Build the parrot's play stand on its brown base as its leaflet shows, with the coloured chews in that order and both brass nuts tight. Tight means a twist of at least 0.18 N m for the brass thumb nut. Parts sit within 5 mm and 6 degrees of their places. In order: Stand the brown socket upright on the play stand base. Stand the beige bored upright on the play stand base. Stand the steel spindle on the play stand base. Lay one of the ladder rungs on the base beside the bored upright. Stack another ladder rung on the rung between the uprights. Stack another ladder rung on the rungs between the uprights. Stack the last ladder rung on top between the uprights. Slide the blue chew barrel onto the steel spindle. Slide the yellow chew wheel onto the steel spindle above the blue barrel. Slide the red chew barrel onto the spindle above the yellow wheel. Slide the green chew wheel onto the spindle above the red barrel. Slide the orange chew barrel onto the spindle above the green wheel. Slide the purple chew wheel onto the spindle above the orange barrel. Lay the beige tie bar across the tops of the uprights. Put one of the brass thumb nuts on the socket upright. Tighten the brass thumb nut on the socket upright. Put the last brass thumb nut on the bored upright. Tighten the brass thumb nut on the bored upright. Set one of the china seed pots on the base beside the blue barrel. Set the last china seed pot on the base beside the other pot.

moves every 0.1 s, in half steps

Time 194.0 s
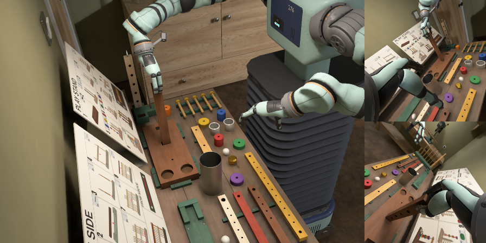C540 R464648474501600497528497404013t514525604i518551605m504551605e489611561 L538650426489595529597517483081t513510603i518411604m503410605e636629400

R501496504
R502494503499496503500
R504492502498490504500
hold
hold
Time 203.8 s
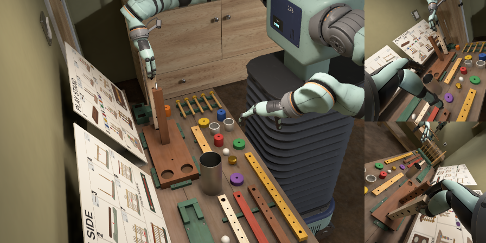C540 R458646496498600498526499404013t513525604i519551605m504551605e487613580 L538650426489595529597517483081t513510603i518411604m503410605e636629400

hold
hold
R502496503
hold
hold
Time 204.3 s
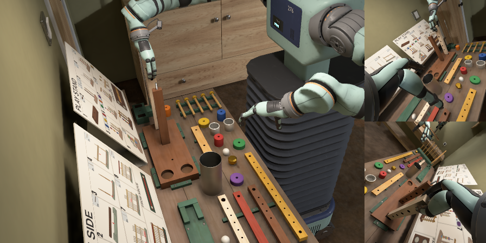C540 R458647496498600498526499403013t513525604i519551605m504551605e487613581 L538650426489595529597517483081t513510603i518411604m503410605e636629400

hold
R499496503502494499500
R499496503505490497500
hold
hold
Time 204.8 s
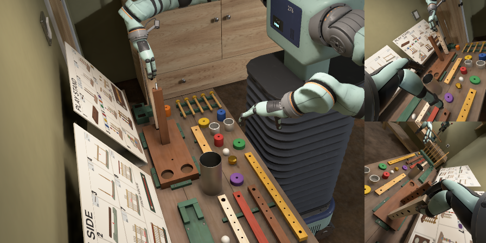C540 R458647496500600500530501405013t513525604i519551605m504551605e487613578 L538650426489595529597516483081t513510603i518411604m503410605e636629400

hold
hold
hold
hold
hold
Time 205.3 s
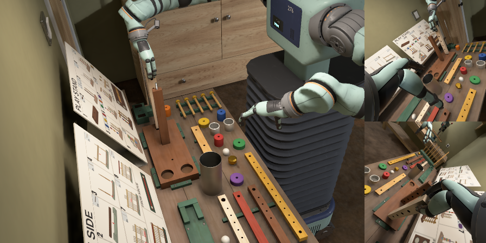C540 R458647496500600500530501405013t513525604i519551605m504551605e487613578 L538650426489595529597517483081t513510603i518411604m503410605e636629400

R501498502
R501502502t501516495
R501506502
R502508503
R502506503
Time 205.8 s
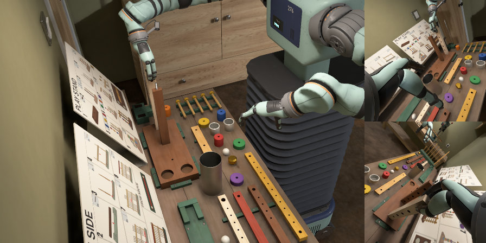C540 R458649496500600500530500405013t513525604i519551605m504551605e487614578 L538650426489595529597517483081t513510603i518411604m503410605e636629400

hold
hold
hold
R504506502
R504516502
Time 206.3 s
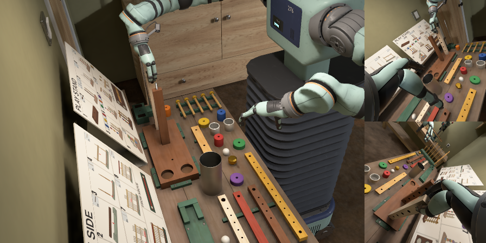C540 R458651496500600500530501405013t513525604i519551605m504551605e488614578 L538650426489595529597517483081t513510603i518411604m503410605e636629400

R501518502
R501516502
R502510503
hold
hold
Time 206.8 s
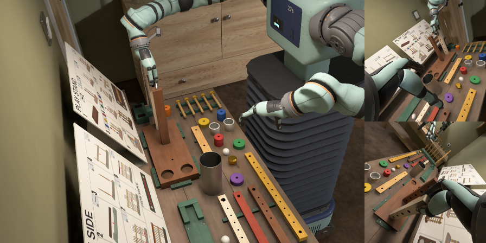C540 R458654496500600500530500405013t513525604i519551605m504551605e488617578 L538650426489595529597517483081t513510603i518411604m503410605e636629400

R499500503t500508498i499495498m500497499
R499502503t501500500i500499500m500499500
Rt500499500i500501500m500501500
R502498503t500499500i500502500m500502500
R502496503t500499500i500503500m500503500
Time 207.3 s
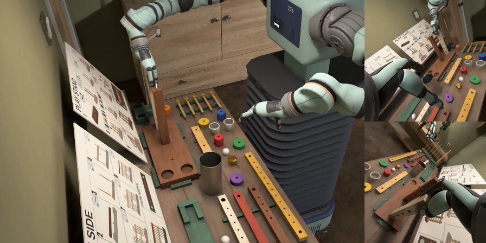C540 R458654496500600500530501405017t513523605i518552605m504553605e488617578 L538650426489595529597517483081t513510603i518411604m503410605e636629400

Rt500498500i500503500m500503500
Rt500492500i500509500m500509500
R501492502t500487500i500514500m500514500
R501472502t500487500i500514500m500514500
R502452503t500492500i499509500e497468499
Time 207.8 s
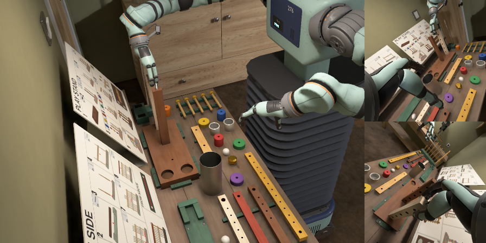C540 R458651496499600500530501405045t513510605i518568605m504568605e488616578 L538650426489595529597516483081t513510603i518411604m503410605e636629400

R502440503
R502440503m500502500
R502464503i500501500
R499486503
hold
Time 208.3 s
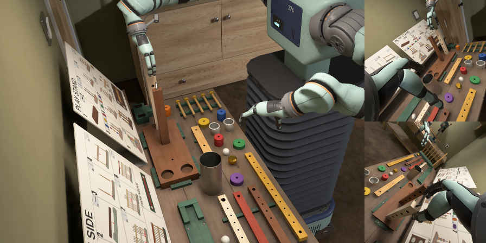C540 R458641496500600500530501405050t513508605i518570605m503571605e487609578 L538650426489595529597517483081t513510603i518411604m503410605e636629400

hold
hold
Ri500501500
Rt500497500i499505500m500493498
Rt500490500i498511500m500478487
Rt500485499i496515499m501470472
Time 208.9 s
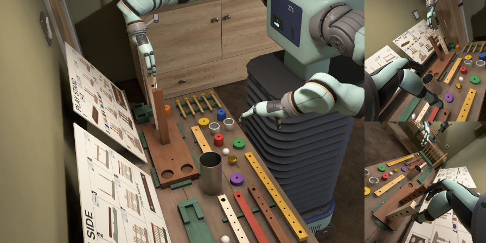C540 R458641496500600500530501405052t513502605i516579606m503555597e487609578 L538650426489595529597517483081t513510603i518411604m503410605e636629400

Rt500485498i496513498m502475463
Rm501488472
Rt500495499
Rm500499495
hold
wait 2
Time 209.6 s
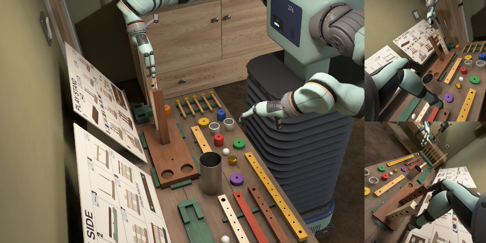C540 R458641496500600500530500405060t513489603i513589604m505536563e487609578 L538650426489595529597517483081t513510603i518411604m503410605e636629400

hold
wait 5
R527504515499504510500t500507501i500494501
R552512530499506520500t500510499i500488496
R560518542499508527500t500514494i500484489
R556522544500508532500t500514487i500487487
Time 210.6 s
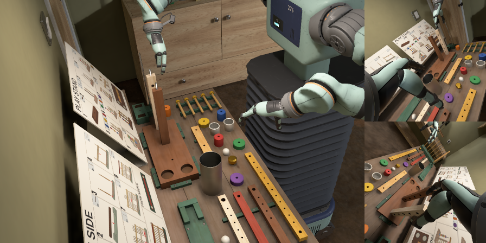C540 R467645502483599500524505403039t513503600i513572597m505536563e488610590 L538650426489595529597517483081t513510603i518411604m503410605e636629400

R544526540499508534500t500510488i501490491
R528526534499510537500t500510493i501490497
R513526527499510537500t500510497i501490499
R505528525500510536500t501512499i500495500
R497526524500510536500i500495500
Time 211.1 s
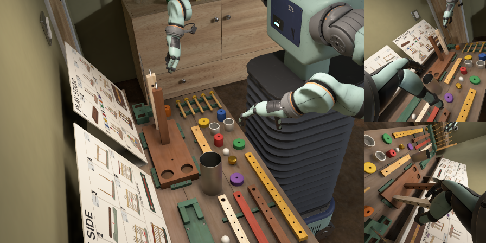C540 R471653510450587503512510401016t514519591i514560591m505536563e492613604 L538650426489595529597517483081t513510603i518411604m503410605e636629400

R491526523499510537500t500500499i500498500m500500499
R488528522499510537500t500503498i502491496m500500498
R486528522499510537500t500498500i500498500m500501500
R485526520499510537500t501502501
R485526520500510539500t500503500i500498500m500500501
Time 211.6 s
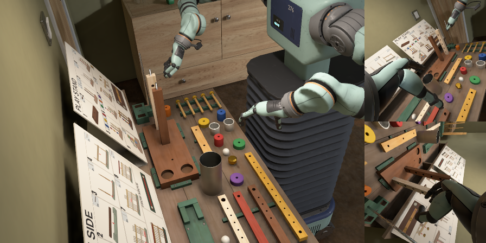C540 R466660516424565507500511401012t514521590i514555591m505537562e496624608 L538650426489595529597517483081t513510603i518411604m503410605e636629400

R483528521500510539500t501511496i502489495m500500498
R484530523500510539500t500501500i500499500m501500500
R484530523500510539500i499505502m500500501
R483530521499512537500
R483530521499512537500
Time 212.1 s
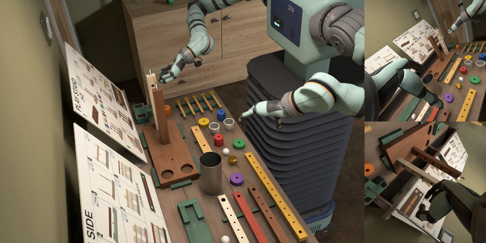C540 R460668521408536515487507401009t514524590i514555591m505536563e503639610 L538650426489595529597517483081t513510603i518411604m503410605e636629400

R483530521500510539500
R482528520501510538500e521538495
R480528521499510534500e516530492
R470522520499506527500e508518494
R463514517501504519500
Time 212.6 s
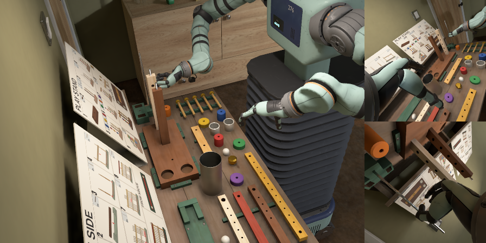C540 R453674526403507522478501402010t514523590i514556591m505536563e508648610 L538650426489595529597517483081t513510603i518411604m503410605e636629400

R475506512
hold
hold
hold
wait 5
R500498500
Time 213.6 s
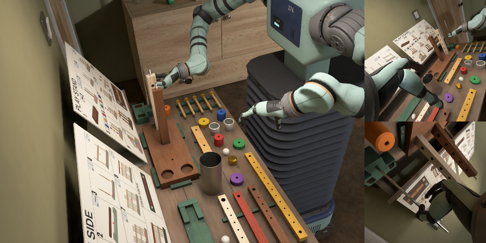C540 R451675527403505523477501403010t514523590i514556591m505536563e508648609 L538650426489595529597517483081t513510603i518411604m503410605e636629400

hold
hold
hold
R489498505
R477498508
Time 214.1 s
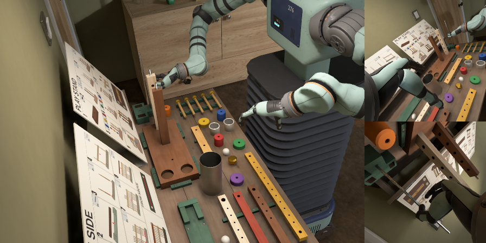C540 R450675527403505523477501403010t514523590i514556591m505536563e507648609 L538650426489595529597517483081t513510603i518411604m503410605e636629400

R474498508498500501500
R476498507
R486496505
hold
hold
hold
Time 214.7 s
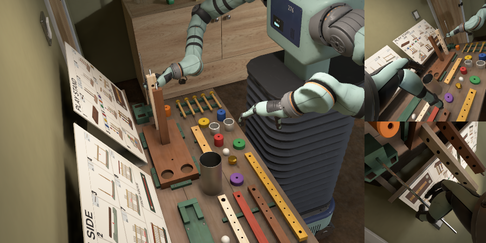C540 R444675528403505523477500403010t514523590i514556591m505536563e506647609 L538650426489595529597517483081t513510603i518411604m503410605e636629400

R501498502
Rt500503500i500497500
Rt500505500i500495500
hold
Ri500495500
Ri500495500
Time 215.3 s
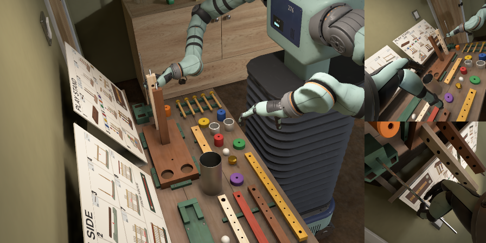C540 R444675528403505523477500403003t514528590i515551592m505536563e506647609 L538650426489595529597517483081t513510603i518411604m503410605e636629400

Rt500501500i500495500
Rt500501500i501495500
Rt500503500i501495500
Rt500504500i501495499
Rt500504500i500499500
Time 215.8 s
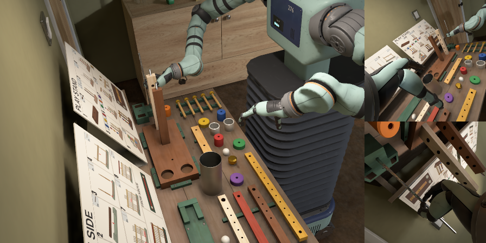C540 R444675528403505523477500403000t514531591i516545592m505536563e506647609 L538650426489595529597517483081t513510603i518411604m503410605e636629400

Rt500501499i500498499m500500499
Rt501503497i501496497m500500497
Ri501495496
R503498501501500502500t501505498i501494497m500500497
R506496501m500500497
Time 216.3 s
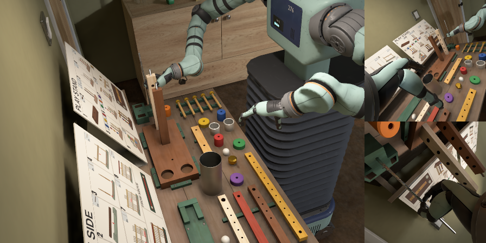C540 R444675528403504523477500403000t515530590i516544592m505536560e506647609 L538650426489595529597517483081t513510603i518411604m503410605e636629400

R506492501501500502500
R503486501m500500497
R501482502
R501480502
R501486502t500506497m500500498
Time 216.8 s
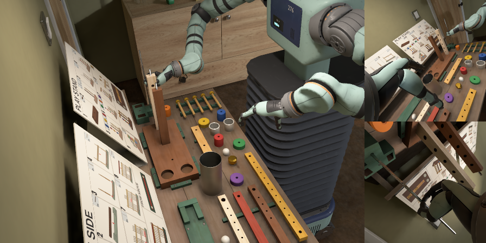C540 R445672528403503523477501403000t515530591i516544592m505537556e506646609 L538650426489595529597517483081t513510603i518411604m503410605e636629400

hold
hold
Rm500501498
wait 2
R502482503
R502468503
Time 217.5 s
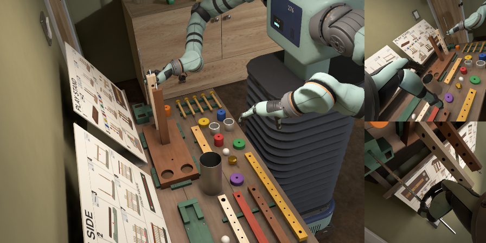C540 R445670528403503523477500403000t515530591i516544592m505538553e506645610 L538650426489595529597516483081t513510603i518411604m503410605e636629400

R503462501e491480504
R506462501e491480504
R517464500
R535468498
R554470495499498503500
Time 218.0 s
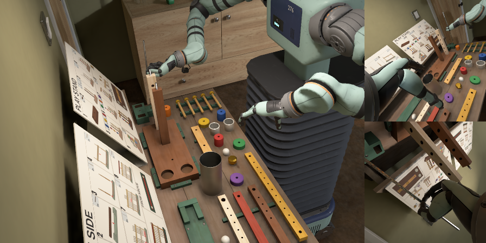C540 R449661528403504523477501403000t514530591i516544592m505538553e505642612 L538650426489595529597516483081t513510603i518411604m503410605e636629400

R568472493
R570476482500498500500e507520488
R567480467500498500500e501526473
R556486450501496502500e498534453
R544492437501496502500e496536440
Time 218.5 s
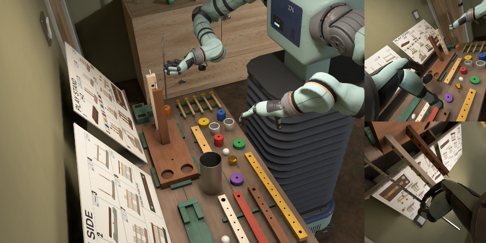C540 R467656518402503519481501402000t514530591i516544592m505538553e506648607 L538650426489595529597516483081t513510603i518411604m503410605e636629400

R534494429498496501500e495530431
R527496426498494501500e495524428
R527498426500494500500e495522428
R527498426500494500500e497518427
R526498427500494500500e500512428
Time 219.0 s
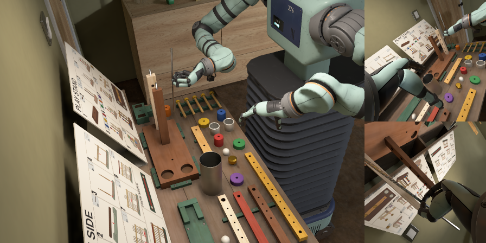C540 R475656497401502515485500401000t514530591i516544592m505538553e506656587 L538650426489595529597516483081t513510603i518411604m503410605e636629400

R526498427500494500500
R526498427500494500500
R526496427500492500500
R526498427500492500500e506496431
R523498427500494500500e506490431
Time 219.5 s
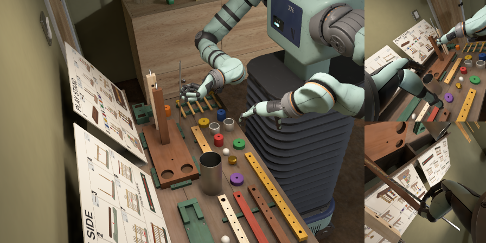C540 R482656476400501510490501400000t514530591i516544592m505538553e508657567 L538650426489595529597516483081t513510603i518411604m503410605e636629400

R509502427500494500500
R492508428500494500500
R472514434499494498500
R458518444
R452518458500496500500
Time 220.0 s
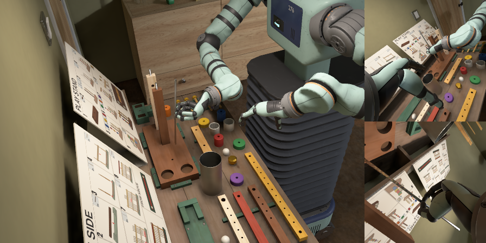C540 R476660457400501507493501400000t514530591i516544592m505538553e510652551 L538650426489595529597516483081t513510603i518411604m503410605e636629400

R456520467500496500500t502506497i501496498
R469526480e499482477
R484528491
R494516499
R499504503
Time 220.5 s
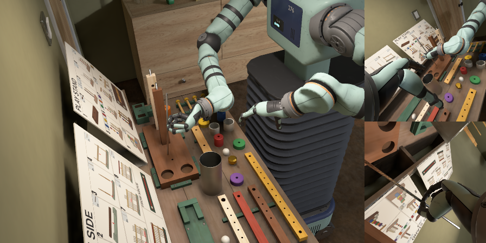C540 R470666452400501505495501400000t515531591i517544593m505538553e510649545 L538650426489595529597517483081t513510603i518411604m503410605e636629400

hold
hold
hold
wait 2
R499500503489500488500
R499504506481500479500
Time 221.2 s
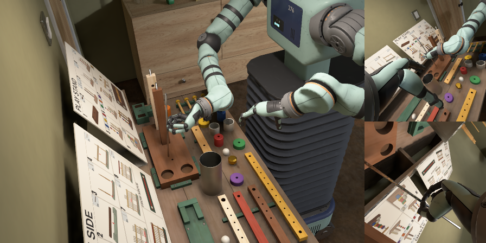C540 R470667452400508505495496400000t515531591i517544593m505538553e510650546 L538650426489595529597517483081t513510603i518411604m503410605e636629400

R499502506486500486500t501505497i499495496
hold
hold
hold
hold
